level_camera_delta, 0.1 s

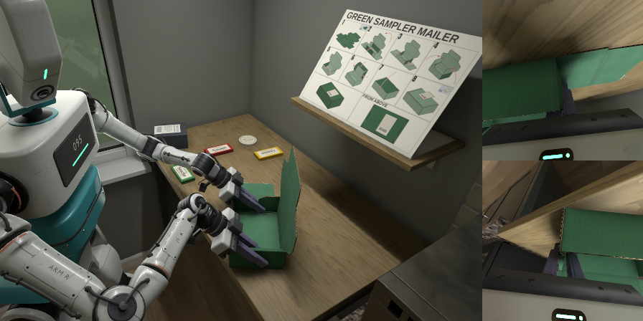R 76 737 598, 72 69 -6, 9 -2 100, 17. L 83 754 827, 74 67 -4, 6 -1 100, 3. Base. Camera 775, 1 56 83, 100 -2 0

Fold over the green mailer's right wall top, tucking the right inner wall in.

R514505494497501486492 L498501498499505501497 B500500500
